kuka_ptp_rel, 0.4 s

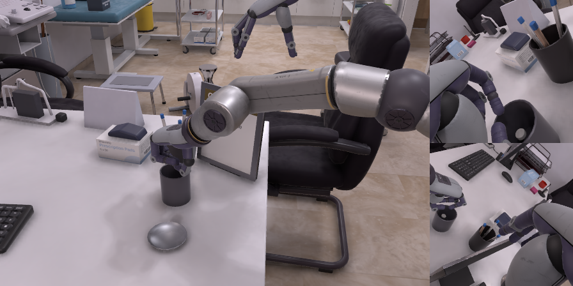R joints -14 14 104 -45 36 38, 547 -241 1055, 0 0 -100, 100 0 0, 106, tips 16 -12 136, 28 115 137, 6 116 138, -18 116 134. L joints -23 76 40 -12 26 -10, 755 -83 827, 15 -10 -98, -81 56 -18, 0, tips 17 -37 112, 24 -63 115, 6 -34 91, -11 -29 80. Camera 627 665 1323, 4 -87 -49, -100 -4 0

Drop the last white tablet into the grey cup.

L: GRIP(4.3)
L: SET_thumb({thumb_x 0.0, thumb_y 4.4, thumb_z 0.4})
L: SET_index({index_x 0.1, index_y -6.4, index_z 0.0})
L: SET_middle({middle_x 0.0, middle_y -2.7, middle_z 7.2})
L: SET_ring({ring_x 0.0, ring_y -1.0, ring_z 6.6})
